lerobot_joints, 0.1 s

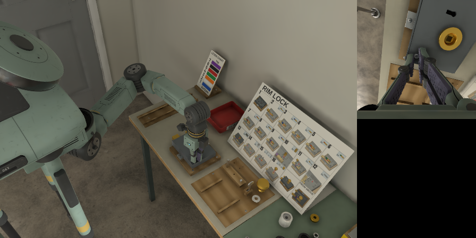R joints -26 94 77 119 79 99 166, 569 -227 65, -1 0 -100, 98 18 -1, 8. Torso joints 545. Base. Camera 21 -814 1106, 43 55 -72, 77 -63 -1
{"j1.pos": -26.4, "j2.pos": 94.5, "j3.pos": 77.3, "j4.pos": 119.3, "j5.pos": 79.3, "j6.pos": 98.8, "j7.pos": 165.7, "grip.pos": 7, "t1.pos": 545.3, "forward.pos": 0.0, "left.pos": 0.0, "turn_left.pos": 0.0}

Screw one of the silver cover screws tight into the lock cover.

{"j1.pos": -26.9, "j2.pos": 95.8, "j3.pos": 78.0, "j4.pos": 119.0, "j5.pos": 78.6, "j6.pos": 97.3, "j7.pos": 147.7, "grip.pos": 14, "t1.pos": 545.2, "forward.pos": 0.1, "left.pos": 0.0, "turn_left.pos": 0.0}
